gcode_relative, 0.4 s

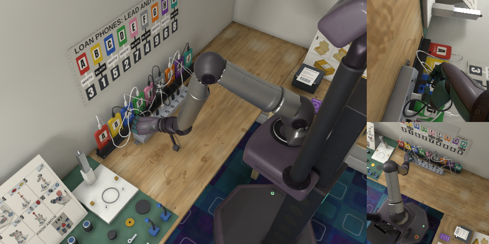R 598 273 71, 83 -24 -50, 33 94 10, 3, tips 18 33 106, 19 58 108, 6 44 74, -10 40 66, -21 39 59. Base. Camera -175 811 1168, 45 -47 -76, -72 -69 0

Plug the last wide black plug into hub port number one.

G91 G1 X0.4 Y-0.1 Z-7.0 A0.0 B0.0 C0.0 S0.2
M100 (thumb) 0.0 1.0 0.3
M100 (index) 0.0 -0.7 0.7
M100 (middle) 0.0 -0.2 0.4
M100 (ring) 0.0 0.3 0.0
M100 (little) 0.4 -0.1 -0.2
